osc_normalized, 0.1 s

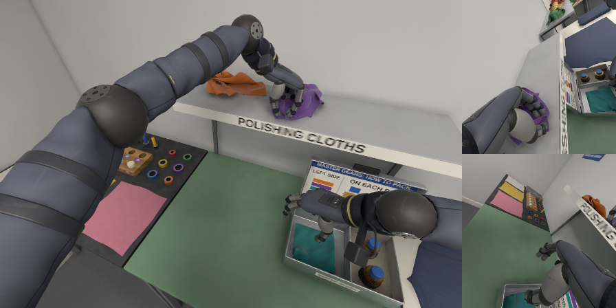R 380 -179 253, 7 6 -100, 73 67 9, 70, tips 15 4 124, 24 89 125, 7 89 125, -10 41 66, -21 39 59. L 617 -148 426, 1 -6 -100, -13 99 -6, 13, tips 15 -30 124, 24 -57 126, 6 -58 125, -10 -40 67, -21 -39 60. Head 0 43. Camera 132 0 721, 73 0 -68, 0 -100 0

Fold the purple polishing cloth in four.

[0.000, 0.000, 0.000, 0.000, 0.000, 0.000, -0.46, 0.000, 0.000, 0.000, 0.000, 0.000, 0.000, 0.000, 0.000, 0.000, 0.000, 0.000, 0.000, 0.000, 0.000, 0.000, 0.000, 0.000, 0.000, 0.000, 0.000, 0.000, 0.89, 0.000, 0.000, 0.000, 0.000, 0.010, 0.001, 0.000, 0.009, 0.001, 0.000, 0.000, 0.000, 0.000, 0.000, 0.000, 0.000, 0.000]
